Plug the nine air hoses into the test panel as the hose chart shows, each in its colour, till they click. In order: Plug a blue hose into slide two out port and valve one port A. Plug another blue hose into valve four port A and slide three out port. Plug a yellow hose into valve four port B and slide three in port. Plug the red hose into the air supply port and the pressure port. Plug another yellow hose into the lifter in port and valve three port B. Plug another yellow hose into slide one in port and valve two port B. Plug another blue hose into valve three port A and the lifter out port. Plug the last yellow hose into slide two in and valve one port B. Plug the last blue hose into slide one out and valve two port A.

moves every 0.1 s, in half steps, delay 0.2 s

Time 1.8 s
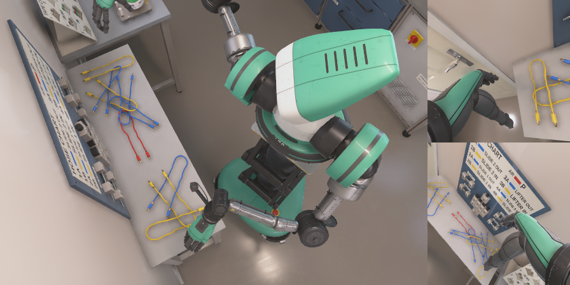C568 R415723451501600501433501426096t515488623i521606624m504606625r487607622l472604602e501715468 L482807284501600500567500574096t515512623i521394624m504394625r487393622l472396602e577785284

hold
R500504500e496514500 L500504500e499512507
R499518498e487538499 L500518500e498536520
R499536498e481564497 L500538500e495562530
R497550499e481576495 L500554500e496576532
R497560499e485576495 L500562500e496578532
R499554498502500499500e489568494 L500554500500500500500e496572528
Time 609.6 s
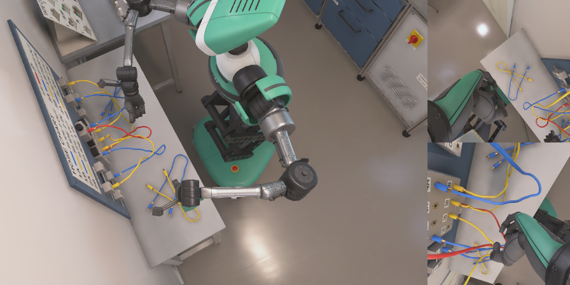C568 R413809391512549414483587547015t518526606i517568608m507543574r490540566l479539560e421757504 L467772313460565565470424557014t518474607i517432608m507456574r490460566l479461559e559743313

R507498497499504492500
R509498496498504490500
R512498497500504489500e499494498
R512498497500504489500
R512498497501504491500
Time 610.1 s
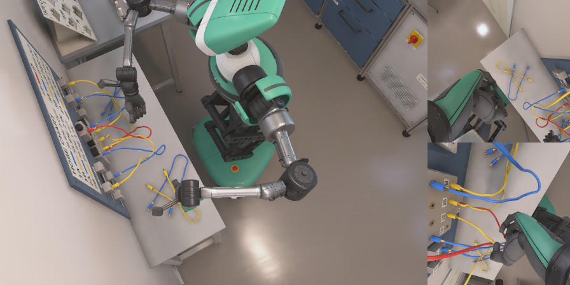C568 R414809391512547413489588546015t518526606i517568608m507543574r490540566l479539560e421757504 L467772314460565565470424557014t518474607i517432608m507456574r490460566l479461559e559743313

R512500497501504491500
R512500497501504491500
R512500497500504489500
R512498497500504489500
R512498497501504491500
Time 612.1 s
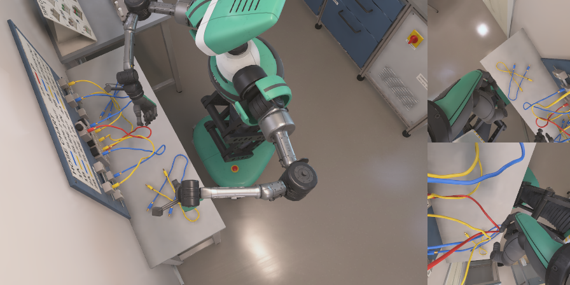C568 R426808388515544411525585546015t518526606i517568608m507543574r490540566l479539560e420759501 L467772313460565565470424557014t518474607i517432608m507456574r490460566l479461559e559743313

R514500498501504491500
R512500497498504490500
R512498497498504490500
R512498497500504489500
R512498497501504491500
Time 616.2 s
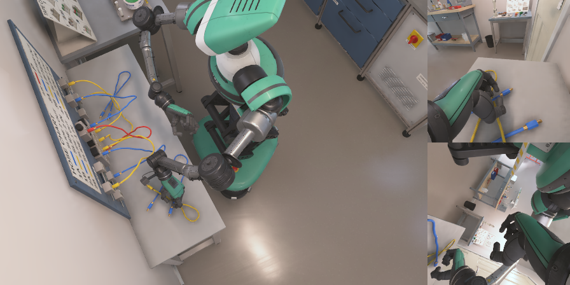C568 R468807376510529405599500510015t518526606i517568608m507543574r490540566l479539560e424780500 L449845315475587458414500551005t518468606i518438608m507457574r490460566l479461560e499754324

L507520491502502499500e508516494
L513540484e515536489
L514548486e510540494
L506538493
L500520500
hold
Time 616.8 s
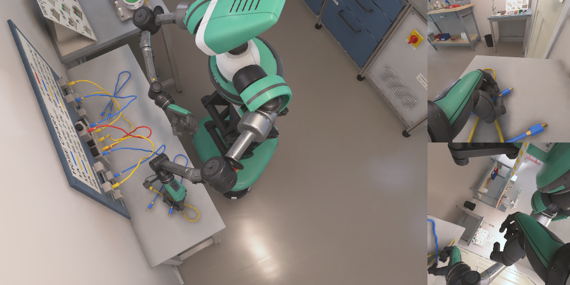C568 R468807376510529405599500510015t518526606i517568608m507543574r490540566l479539560e424781500 L451853313475588459414500552005t518468606i518438608m507457574r490460566l479461560e501760323

hold
L500502500
Lm499500500
R500500500
hold
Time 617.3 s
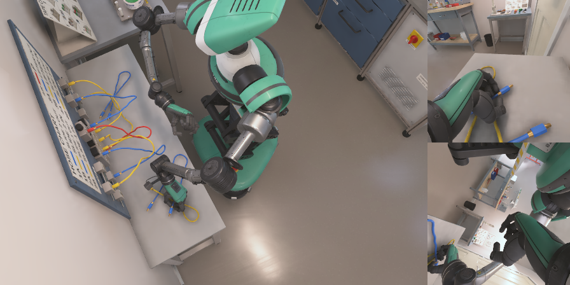C568 R468807376510529405599500510015t518526606i517568608m507543574r490540566l479539560e424781500 L451853313475588459414500552005t518468606i518438608m506456574r490460566l479461560e500760323

Lm500500501
hold
Lr499500500
hold
Lt500497500i500503500
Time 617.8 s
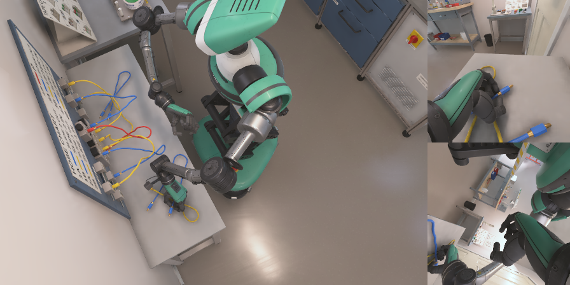C568 R468807377510529405599500510015t518526606i517568608m507543574r490540566l479539560e424781500 L451853313475588459414500552005t518468606i518438608m506456574r490460566l479461560e500760323

Lt500495500i500505500
Li500505500r501500500
Li500505500
Li501505500
Li501505500
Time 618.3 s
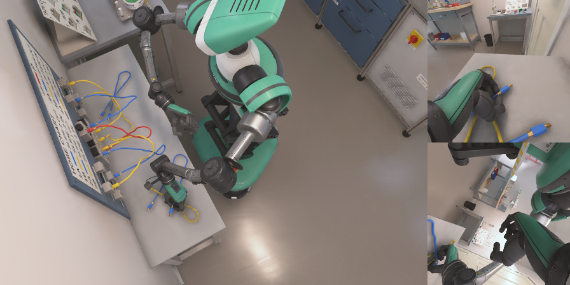C568 R468807377510529405599500510015t518526606i517568608m507543574r490540566l479539560e424781500 L451853313475588459414500552000t518464606i518443608m506456574r490460566l478461560e500760323

Lt500503500i501505499
Li501505499
Li501505499
Lt500499499i500501499
Lt501489495i501507494m500500499r500500498l500500498
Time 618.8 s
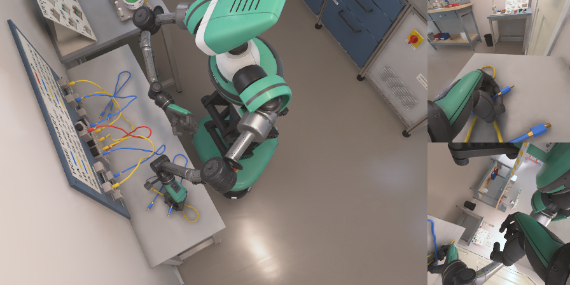C568 R468807377510529405599500510015t518526606i517568608m507543574r490540566l479539560e424781500 L451853313475588459414500552000t518466607i520450608m506456574r491460566l479461560e500760323

Lt502481490i503514489m500500497r500500497l501500497
Lt503478486i504518485
Lt503479487i504518486m500500497r500500497l501499497
Lt503479486m500500497r499500497
Lt503478486i504519485m500500497l500500498
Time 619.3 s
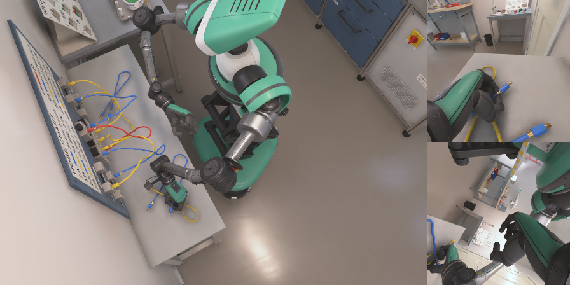C568 R468807376510529405599500510015t518526606i517568608m507543574r490540566l479539560e424781500 L451853313475588459414500552000t518462605i520452606m506456571r491460563l479461557e500760323

Li505519483m500500497r500500497l500500498
Lt504478485m500500497l500500498
Lm500500497r500499497l500499498
Lm500500497l500499498
Li505520483m500500497r500499498l500499498
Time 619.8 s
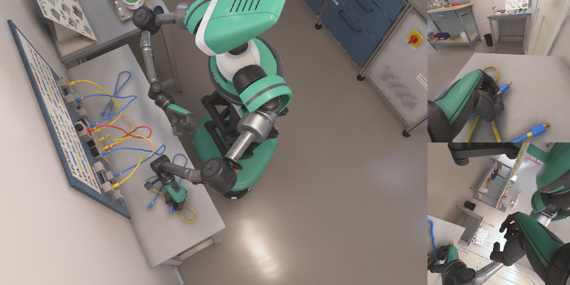C568 R468807376510529405599500510015t518526606i517568608m507543574r490540566l479539560e424781500 L451853313475588459414500552000t518461606i520452607m506456566r490460559l479460553e500760323

Lm500499497r500499498
Ll500499499
Lt504478484r499499499
Lr499498499
hold
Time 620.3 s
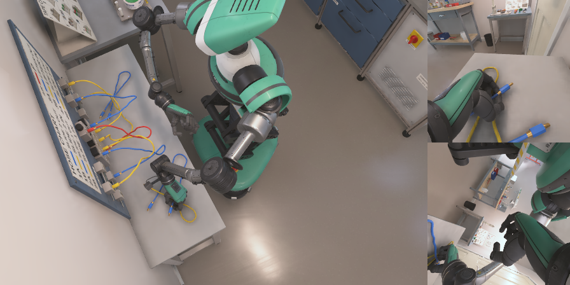C568 R468807376510529405599500510015t518526606i517568608m507543574r490540566l479539560e424781500 L451853313475588459414500552000t518461606i520452607m506455563r490458556l478458551e500760323

Lr500499500
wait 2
L500500500t503480486i504517485m500501501r500500501
L501494502t501491495i501504494m500502504r500500503l500500502
L501470502t500506499i498488499m500500506r500502507l501503505
L500444500t500512502i498482501m500500506r500502508l501503507
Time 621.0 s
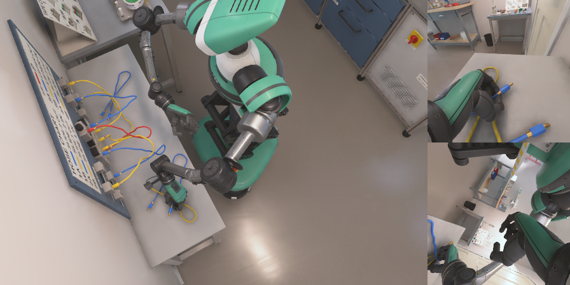C568 R468807376510529405599500510015t518526606i517568608m507543574r490540566l479539560e424781500 L451853313475588459414500552000t518460605i521451607m506456565r490457557l478458552e501760323

L499436498t500514503m500500508r500502507
L502446499t500509502i498492501m500500508r500502505l500500504
L500468500t500503499m500500507r500500504
L500486500t500500499m500500503r500500502
Lm500500499r500499500
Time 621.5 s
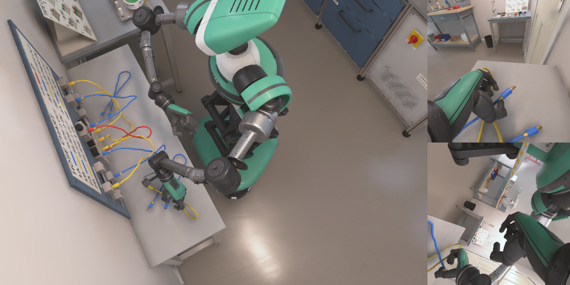C568 R468807376510529405599500510015t518526606i517568608m507543574r490540566l479539560e424781500 L451841313475588459414500552013t517473607i518434608m506456576r490460567l479461559e504753320

Lr500500499
Lm500500498
L500508500t500503500i500497500
L499524498
L499538498500498500500
L500542500
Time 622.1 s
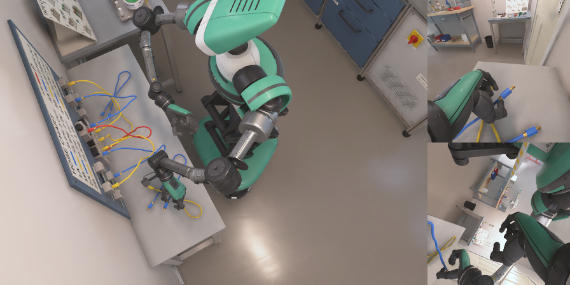C568 R468807376510529405599500510015t518526606i517568608m507543574r490540566l479539560e424781500 L451842313475588459414500552015t517474607i517432608m506456575r490460567l478461560e503755321

L498538501
L498534501
L498526501t499505500i499494500
L496512502t499506500
L495502504t499505500
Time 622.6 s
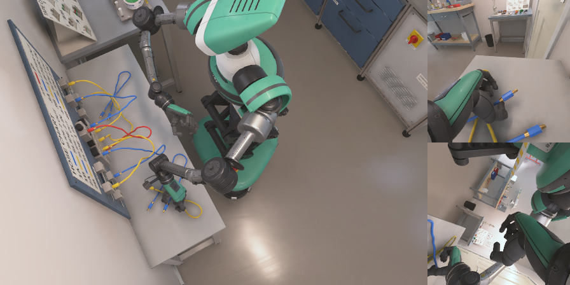C568 R468807376510529405599500510015t518526606i517568608m507543574r490540566l479539560e424781500 L450852313476588458414500551019t517477607i517429608m506456574r490460567l478461560e501760323

L493498505
Lr500500499
L496500502
hold
hold
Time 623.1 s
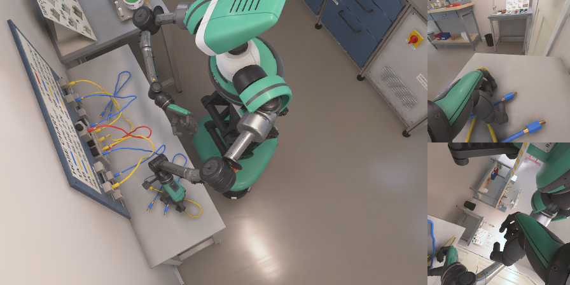C568 R468807376510529405599500510015t518526606i517568608m507543574r490540566l479539560e424781500 L449852314476588459414500551026t516482607i516425608m506456574r490460566l478461560e500761323

hold
L493500503500490500500t500495500i500505500
L487500505500480500500t500495499i500505499m500500499r500500499l500500499
L482500508500474500500t500499500i500502500m500501500r499500500l501500500
L483500507502476499500t500498500i500504500r500500501
